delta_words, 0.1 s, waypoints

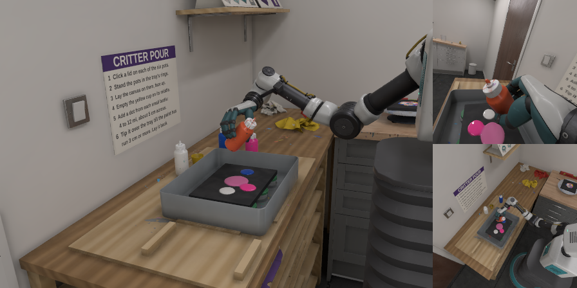R 59 349 1123, -9 81 -58, -78 -42 -47, 42, tips 15 17 124, 21 74 125, 4 75 126, -13 73 121, -28 71 109. Base. Camera 568, -1 32 95, 100 4 0

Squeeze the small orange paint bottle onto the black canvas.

R left 79 down 41 near 75 tipaway 10 ccw 9 tipleft 8 close 14t501516498i500493499m501493499r500500501l500500500 B500500500
